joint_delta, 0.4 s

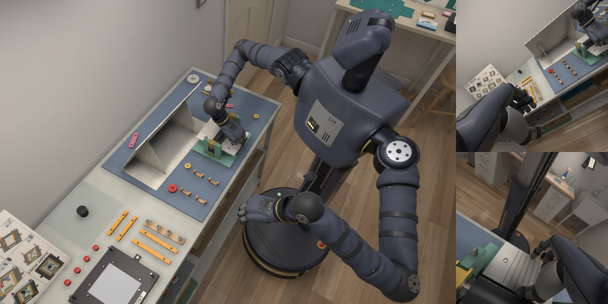R joints -17 66 -9 123 92 -84 -86, 231 -295 82, -8 -8 -99, -46 89 -4, 40, tips 16 6 125, 16 77 125, 6 45 62, -10 43 56, -22 42 51. L joints 67 48 -48 119 84 -82 5, 458 123 342, 0 0 -100, -50 87 0, 34, tips 15 -23 125, 21 -72 125, 4 -71 126, -12 -72 122, -27 -74 109. Torso joints 827. Base. Camera 762 366 1194, -34 -46 -82, -83 56 4

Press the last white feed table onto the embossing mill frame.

R487515516519511503514489t499508499i500501500m500500506r500497505l500500503 L502502502502503499501501t500500500m500499500r500500500l500500500 T499 B500500500
